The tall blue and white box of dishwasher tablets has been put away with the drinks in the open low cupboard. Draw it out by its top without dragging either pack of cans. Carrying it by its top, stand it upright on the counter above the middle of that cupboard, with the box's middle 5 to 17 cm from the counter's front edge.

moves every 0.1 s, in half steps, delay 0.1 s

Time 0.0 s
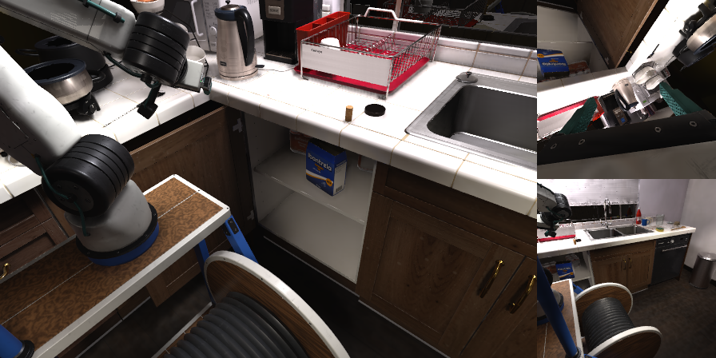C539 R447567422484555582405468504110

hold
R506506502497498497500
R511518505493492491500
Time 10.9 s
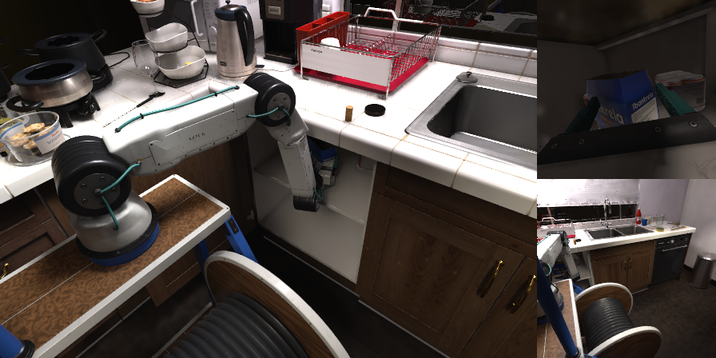C539 R541682512538485591592500462098

R486500498500524500500
R487500499500522500500
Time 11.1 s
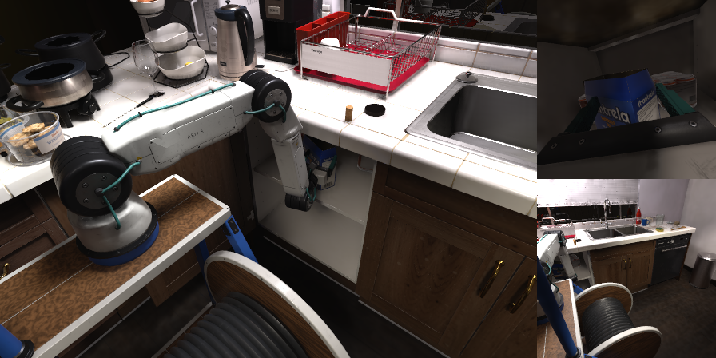C539 R539682512547484587588500453098

R493498501500514500500
R496500500500506500500
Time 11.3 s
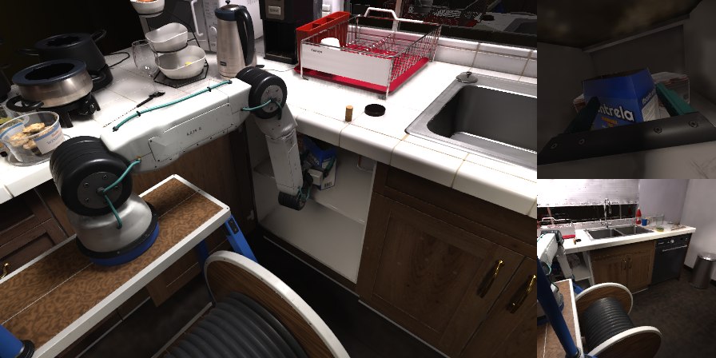C539 R538682512553485583584500446098

hold
R500500500
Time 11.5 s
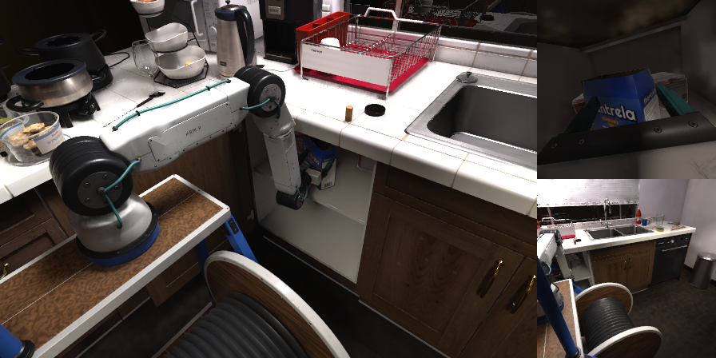C539 R538682511554485583584500445098

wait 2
R503500499500494500512
R506500496500486500500
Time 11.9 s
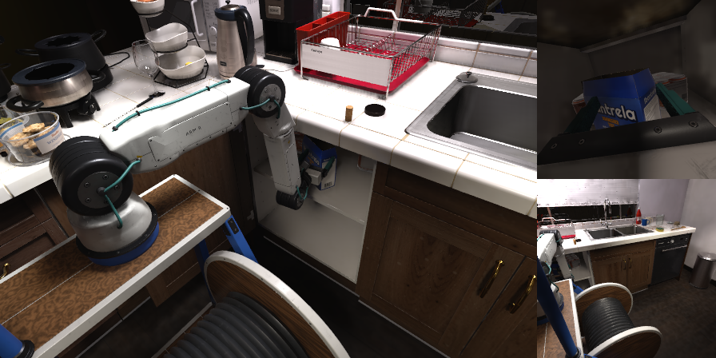C539 R538682512554484583584500445098

R509500493500478500500
R510500491500474500500
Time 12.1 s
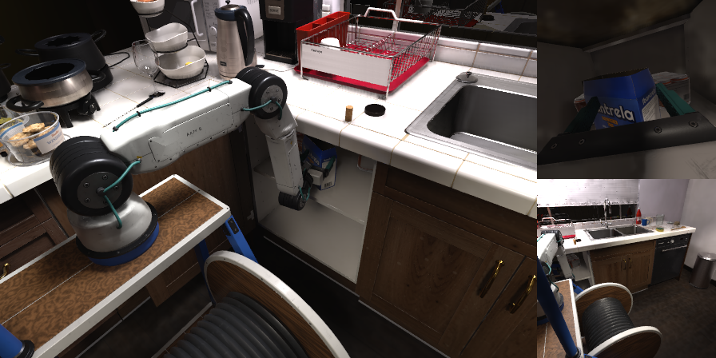C539 R539682511550484585586500449098

R514500493500472500500
R514502497502470501500
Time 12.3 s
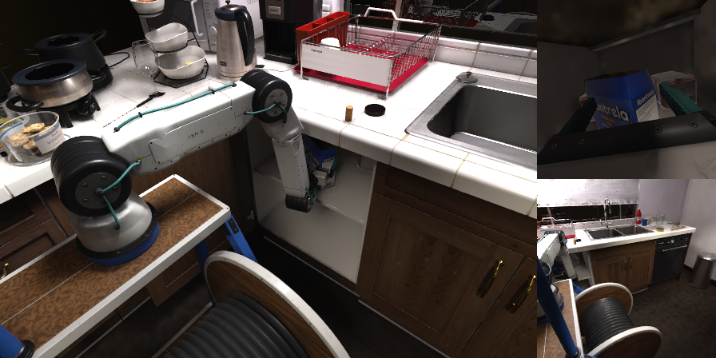C539 R540682510542484590591500458110

R514502502503470499500
R513500505503472499500
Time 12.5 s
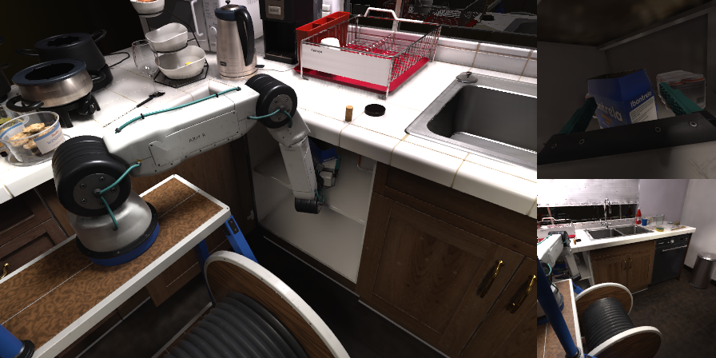C539 R541683510531484594595500468110

R509502510500474500500
R503502514500474500500
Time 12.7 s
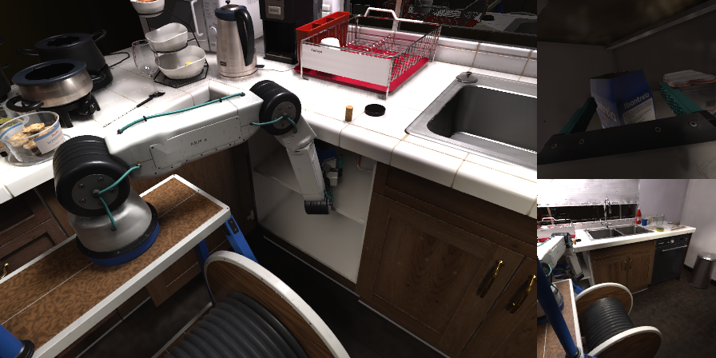C539 R542683510523483596597500476110

R499500517500478500500
R495502522500484500500
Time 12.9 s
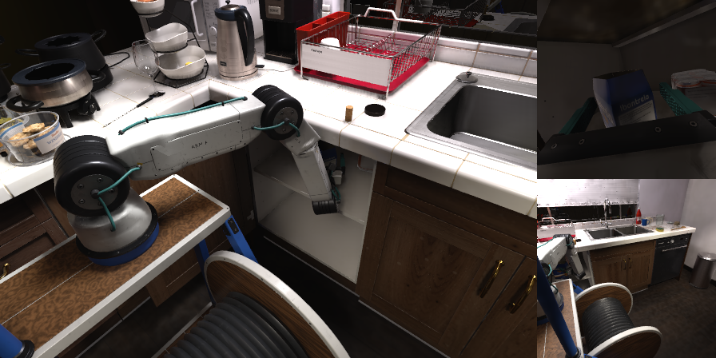C539 R543683512511483598599500489110

R494500526501488498500
R492502525500490500500
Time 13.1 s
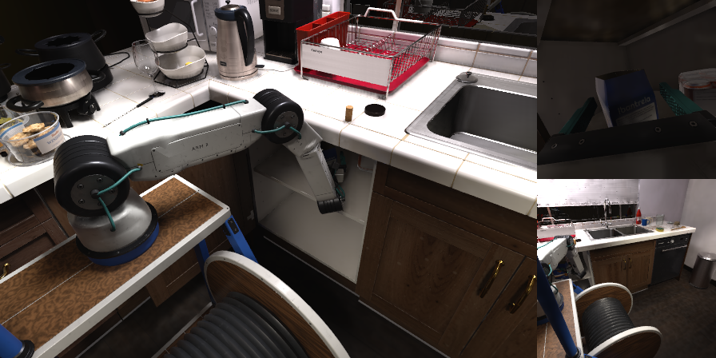C539 R543683515505483598600500495110

R493502523502494501500
R493502521
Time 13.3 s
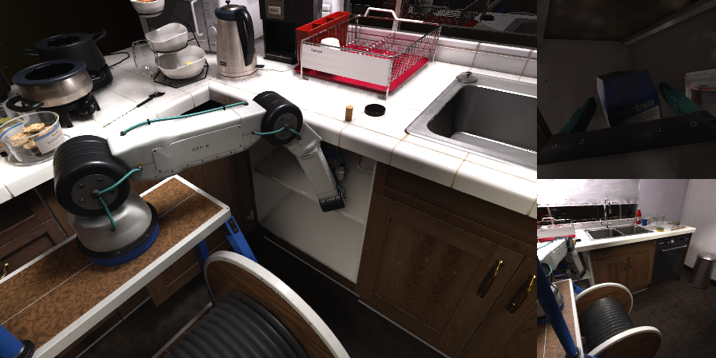C539 R542683517501483598600500499110

R495500511500498500500
hold
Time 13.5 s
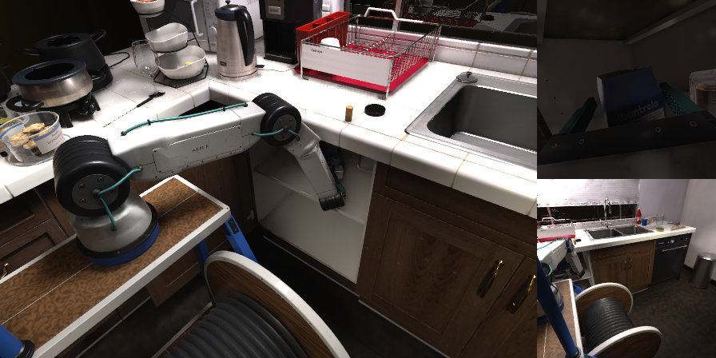C539 R541684520500482598600500500110

hold
hold
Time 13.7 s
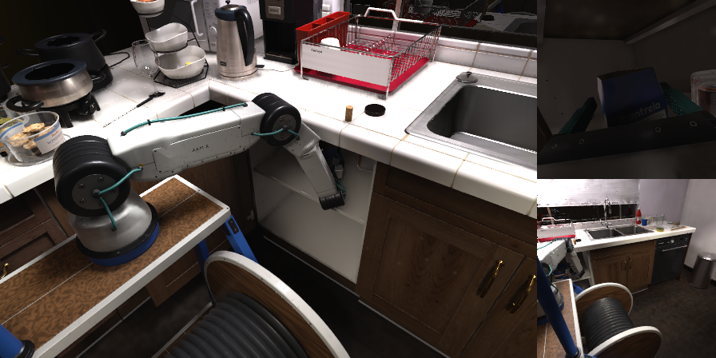C539 R541683520499482598600500501110

R496500500500500500497
R491500501
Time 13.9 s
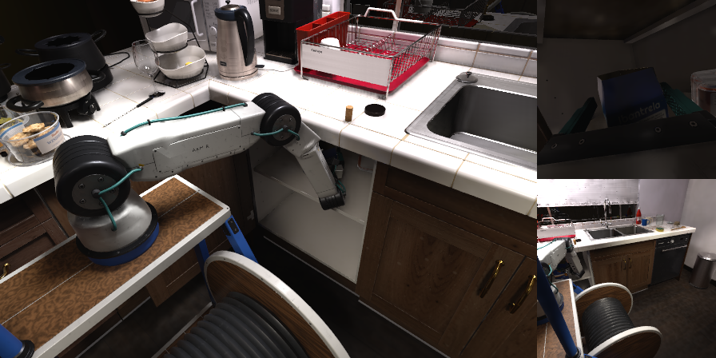C539 R541684520499482598600500501110

R491500501
R492500499
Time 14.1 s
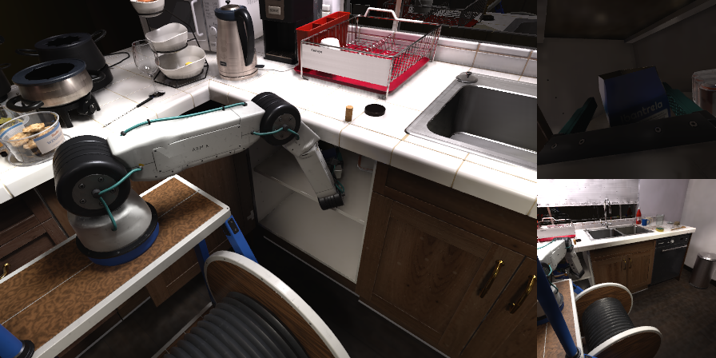C539 R540684520499482598600500501107

R494500500500500500497
R496498500
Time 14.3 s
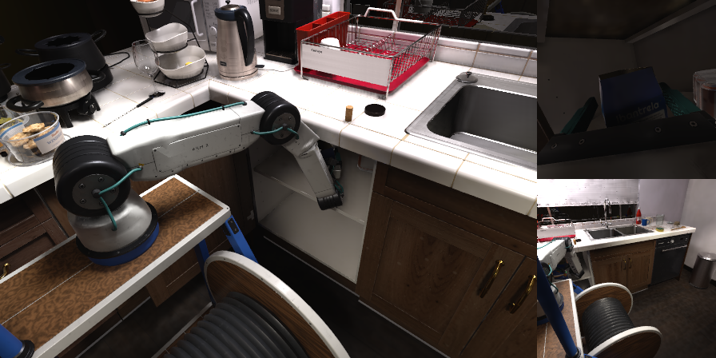C539 R539684520499482598600500501104

R497498501500500500497
hold
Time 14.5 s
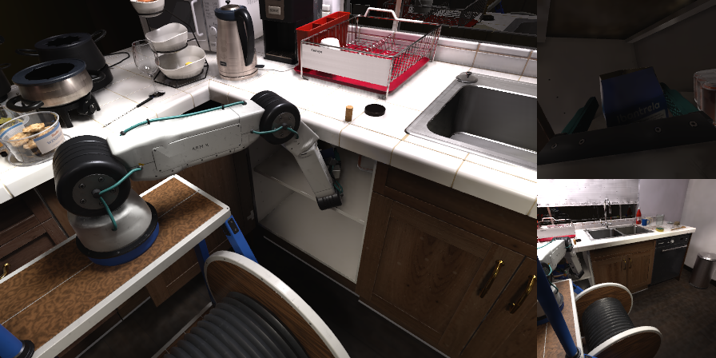C539 R539683520499482598600500501101

R500500500500500500497
hold
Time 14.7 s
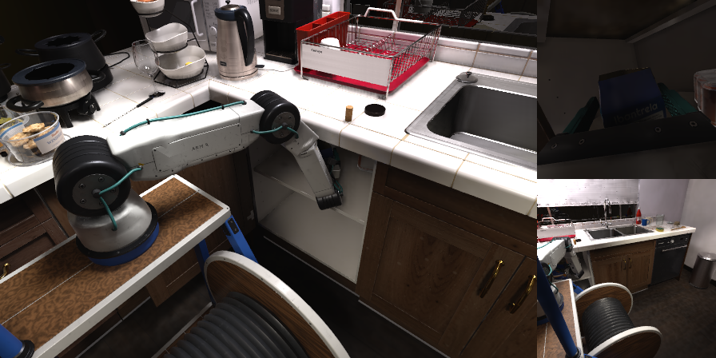C539 R539683520499482598600500501101

R501500498500500500497
hold
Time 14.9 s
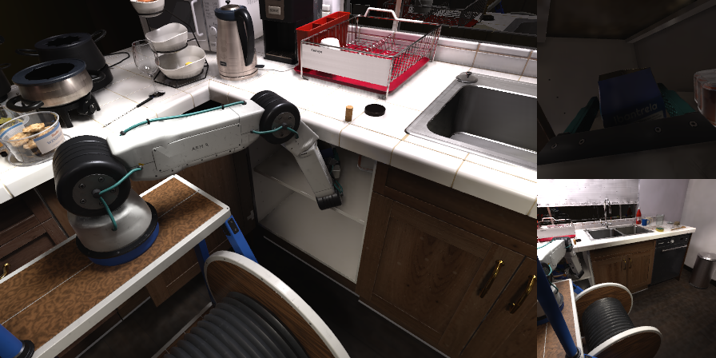C539 R539684520499482598600500501095

R500500500500500500497
hold
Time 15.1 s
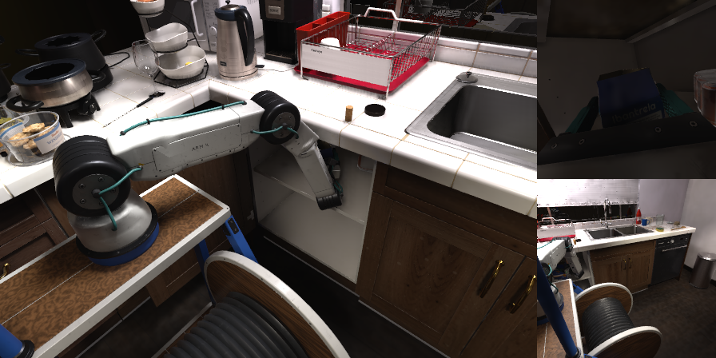C539 R539684520499482598600500501092

R498500499500504500497
R493500497502510501500
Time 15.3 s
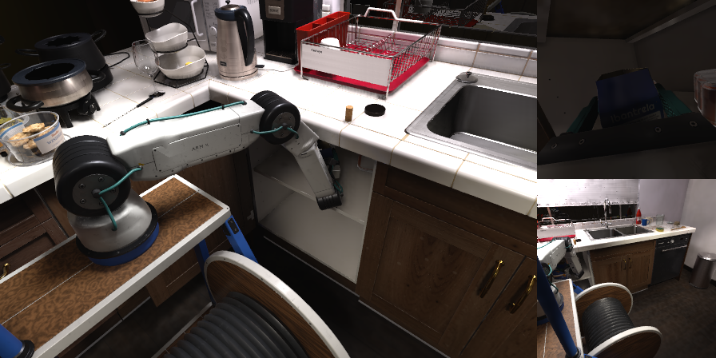C539 R539684520499482598600500501089

R489498495500516500497
R487500495500522500500
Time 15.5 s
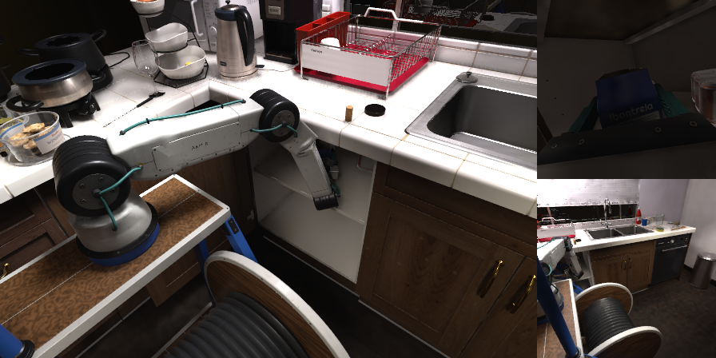C539 R538684520502482598600500498089

R487500495500522500497
R490500498500514500500
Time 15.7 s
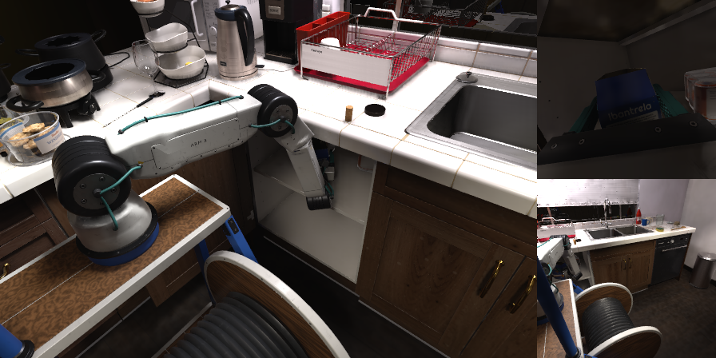C539 R536684519512482598599500488084

R496500498501504498497
R500500500
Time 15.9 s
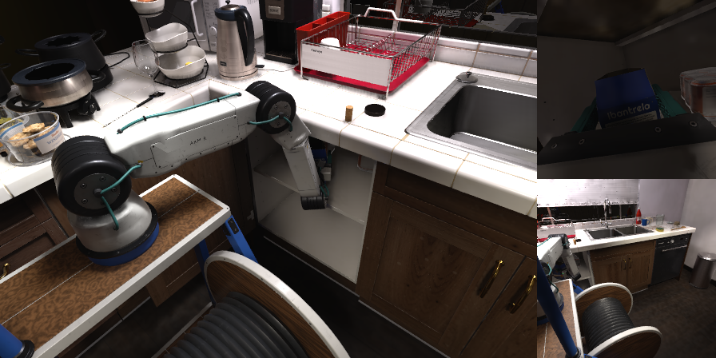C539 R535684519516482597599500484081

R500500500500500500497
hold
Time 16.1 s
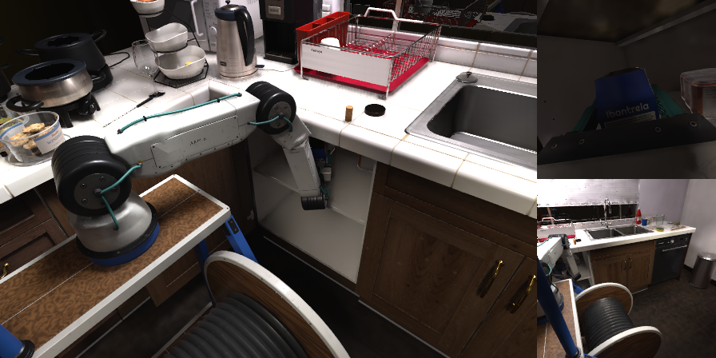C539 R535684519516482597599500484078

R500500500500500500497
hold
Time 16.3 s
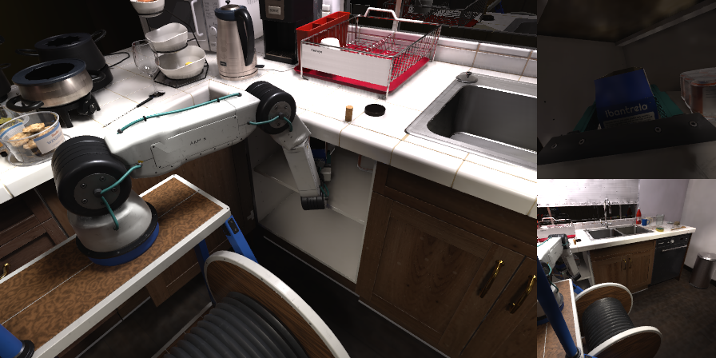C539 R535684519516482597599500484075

R500500500500500500497
hold
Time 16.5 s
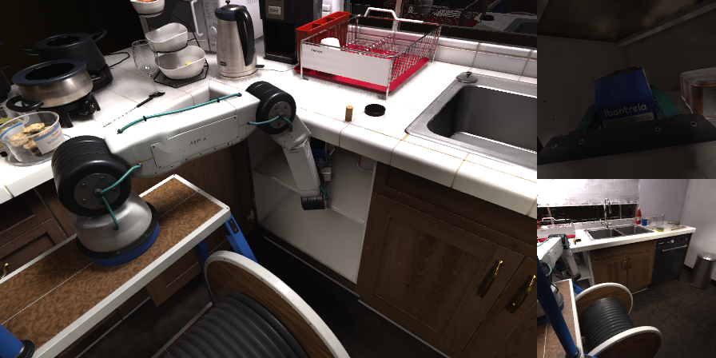C539 R535684519516482597599500484074

R497500492500500500497
R493500482
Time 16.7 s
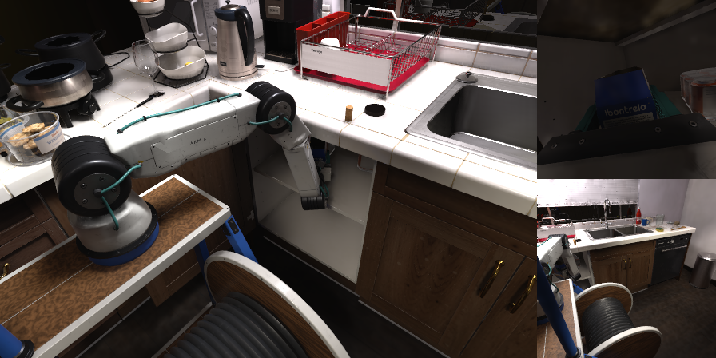C539 R535684519516482597599500484074

R492500473
R491498470
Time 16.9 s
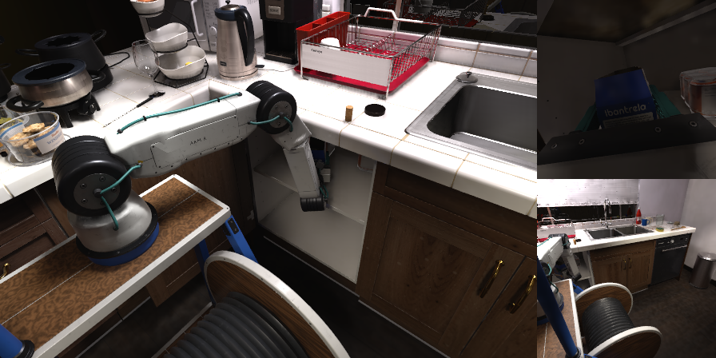C539 R534684516516482597599500484074

R490498472
R490498476501500498523
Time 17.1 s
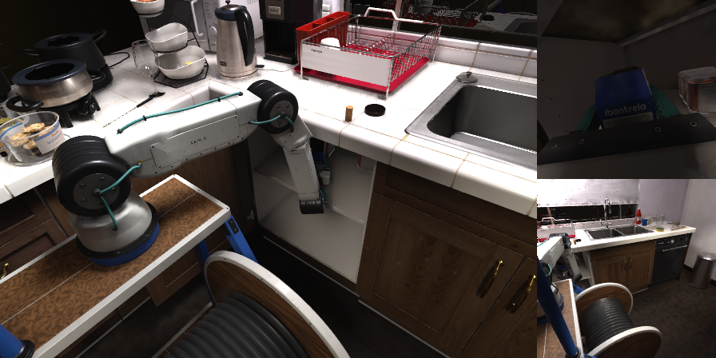C539 R533684513516482597599500484073

R495498485
hold
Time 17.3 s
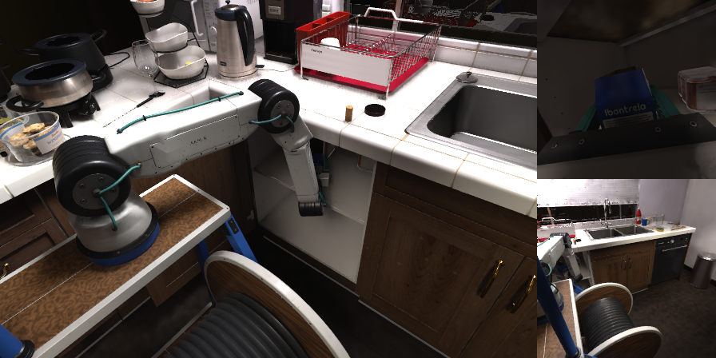C539 R532684511516482597599500484074

hold
hold
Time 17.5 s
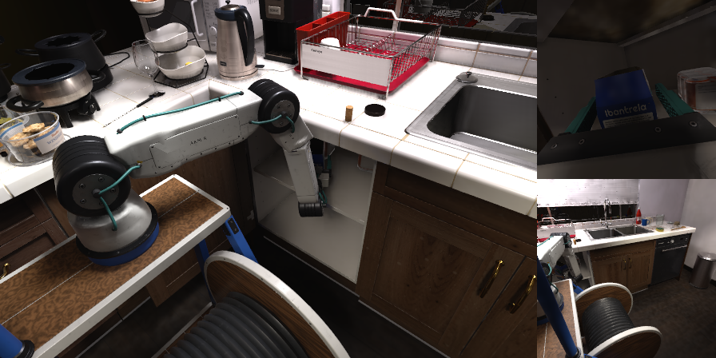C539 R532684510516482597599499484096

hold
R500498504495500502500
R500496511488500504500
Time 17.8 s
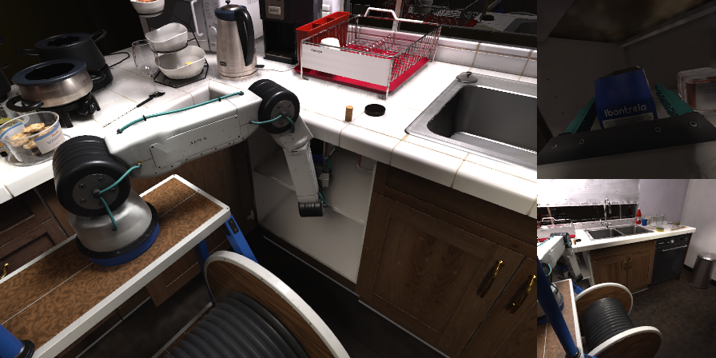C539 R532684510516482597599499484096

R500496515483500504500
R501498518481500503496
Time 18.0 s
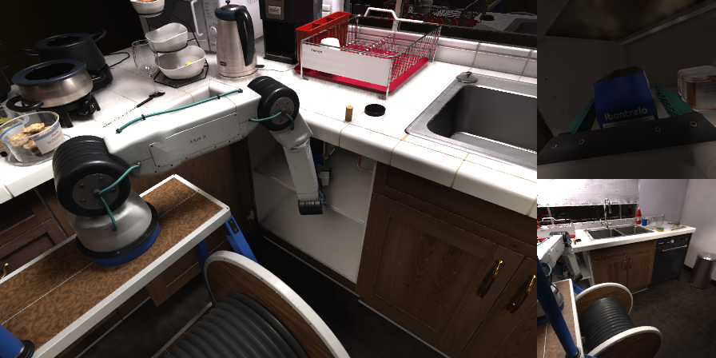C539 R533683512516486598599500484096

R500498515483500504500
R500496511486498503500
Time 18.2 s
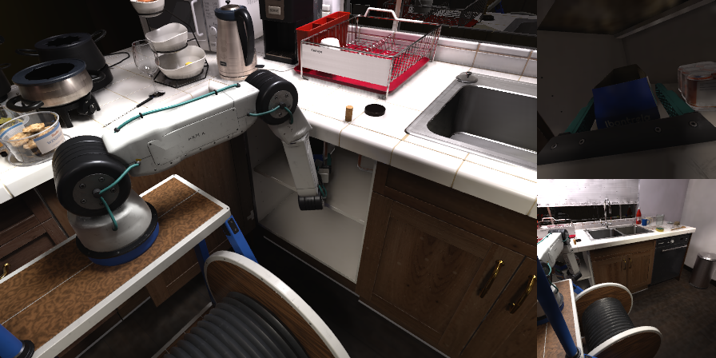C539 R533683514516493598599500484096

R500498506
R501498503497500501500
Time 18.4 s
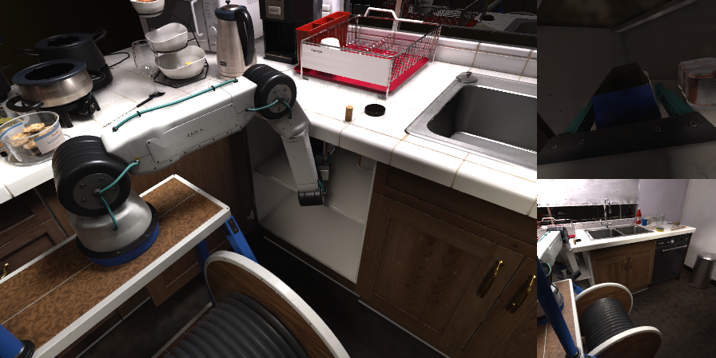C539 R533683515516499599599500484096

R500500500500500500496
R500500500500500500500
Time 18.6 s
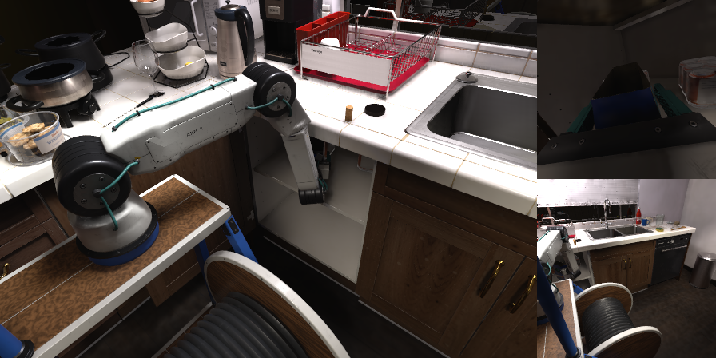C539 R533683515516500599599501484092

R500500500500500500496
hold
